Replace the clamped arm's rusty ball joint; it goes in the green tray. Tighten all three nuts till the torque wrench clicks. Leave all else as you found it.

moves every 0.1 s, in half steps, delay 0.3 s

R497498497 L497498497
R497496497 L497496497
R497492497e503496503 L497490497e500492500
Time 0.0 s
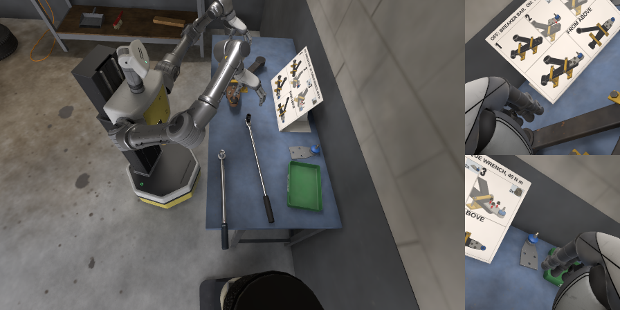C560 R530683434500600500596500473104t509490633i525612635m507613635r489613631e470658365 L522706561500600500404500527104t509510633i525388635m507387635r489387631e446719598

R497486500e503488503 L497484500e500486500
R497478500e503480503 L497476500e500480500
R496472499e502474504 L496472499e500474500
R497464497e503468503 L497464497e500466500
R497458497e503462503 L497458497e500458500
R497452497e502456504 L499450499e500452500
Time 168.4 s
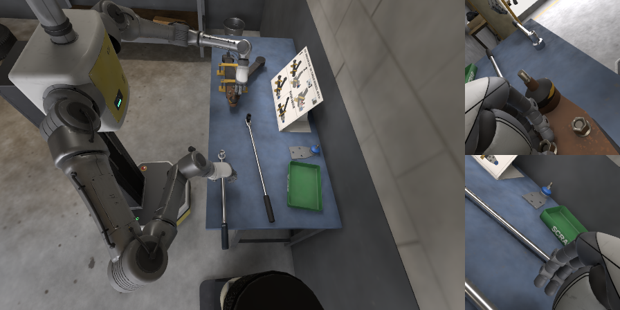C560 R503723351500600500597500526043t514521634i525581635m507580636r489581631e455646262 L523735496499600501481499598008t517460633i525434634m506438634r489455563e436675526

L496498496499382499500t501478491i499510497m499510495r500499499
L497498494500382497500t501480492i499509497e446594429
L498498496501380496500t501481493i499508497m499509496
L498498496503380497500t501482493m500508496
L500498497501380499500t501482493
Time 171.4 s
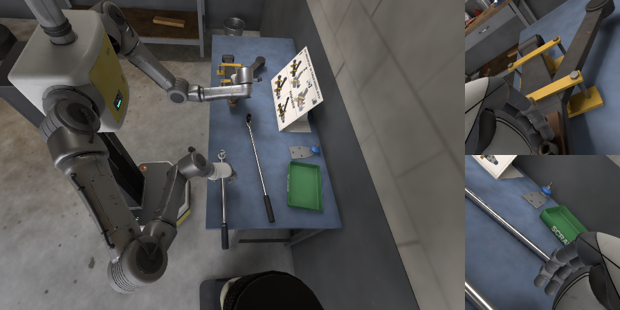C560 R503723351500600501597500526043t514521634i525581635m507580636r489581631e455646262 L523735495500600500510500400017t516465633i525431634m507434634r489454560e441706459

L496500504499620499500i500499501m500497501r500501506e412506637
L494500503497620500500t500502501i500499501r500503507
L496498502496620499500t500502501r500502507
L497496503496620499500i500500501r500501505
L499496504496618499500r500500504
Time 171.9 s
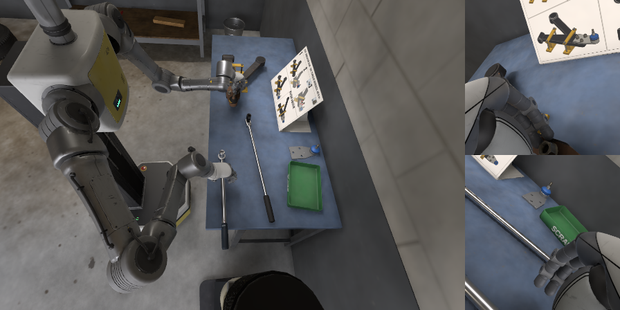C560 R503723351500600500597500526043t514521634i525581635m507580636r489581631e455646262 L523735495499600502419500442021t516468633i525430635m507431635r489455565e419711487

L500496503496618499500i500499500m500499500
L500494503496618499500
L499494504494618500500
L499494504494618500500e574412559
L502494504494618500500
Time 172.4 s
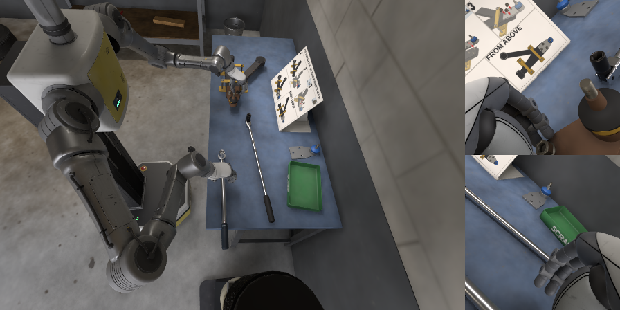C560 R503723351500600500597500526043t514521634i525581635m507580636r489581631e455646262 L523736495499600503409498542023t515469634i525429635m507430635r489457571e415694519

L503494500494618500500
L503494500496618502500
L503494497497618500500
L501492496499610501500
L500492497499572501500
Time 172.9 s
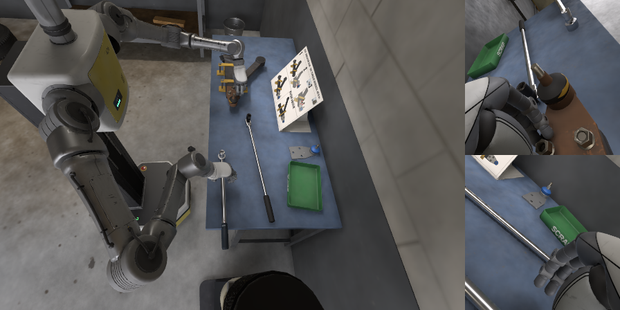C560 R503723351500600500597500526043t514521634i525581635m507580636r489581631e455647262 L523736496500600501490499599023t515469634i525429635m507429635r489457571e437676525

L499492499500530503500
L497496500
hold
Lt500499500m500502500
L500498500500498500500t501496500i500504500m500505500
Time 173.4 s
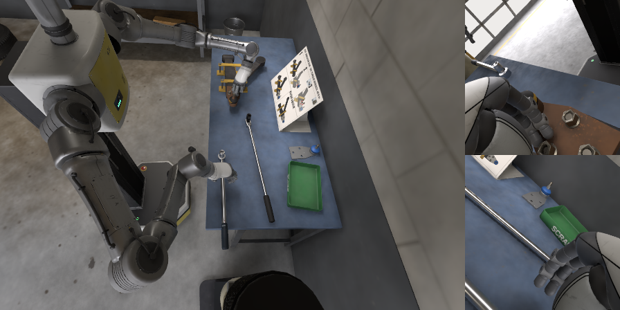C560 R503723351500600500597500526043t514521634i525581635m507580636r489581631e455646262 L523735495500600500542500591023t515469634i525429635m507429635r489457571e452670517

hold
L499498499500498500500t501496500m500505500
L496498499500496500500t501497500i500504500m500504500
L496498499500488500500t500497500i500504500e495496506
L497498500501474499500t500501500m500501500
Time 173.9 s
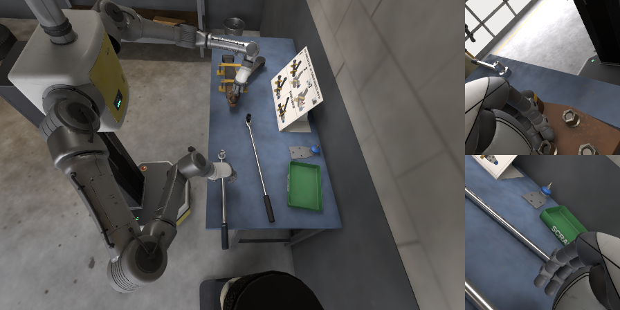C560 R503723351500600500597500526043t514521634i525581635m507580636r489581631e455646262 L523735495500600500541500591015t516465634i525433635m507434635r489457571e452670517

L496498502501440499500t501491497i499502499m499505498r500500499
L496498502500406500500t502480493i499507497m499510495r500500497
L494498503499386499500t503474490i498509496m499511494
L493498502499380499500t502477492r500500497
L493496499500380497500t502479492i498510496r500500497
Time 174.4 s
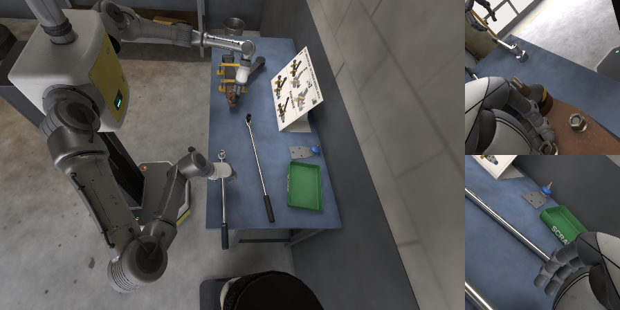C560 R503723351500600500597500526043t514521634i525581635m507580636r489581631e455646262 L523735495499600501502499600011t516464634i525436635m507437635r489457570e442673524

L494496497500382497500t501480492r500500497e406560494
L496496496498382496500t501481493m500510496r500500497
L496496496498382496500t501482493r500499497e443594430
L496496496501382496500t501482494i499511497r500499497
L498496496501380499500t501483494i499510497r500499497
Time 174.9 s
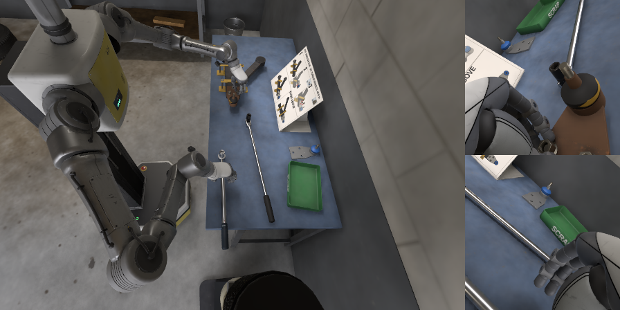C560 R503723351500600500597500526043t514521634i525581635m507580636r489581631e455646262 L523735496498600500415498552009t517461633i525435635m507438635r489457565e417686526

L498496496501380499500t500484494m499509496r500499498
L498498496503380500500t500485494i498509497
L498498496504380501500t500486495i498508498m499507497r500498499
L500496497504380501500t500486495i498507497
L500496497503382500500t500486495e590500390
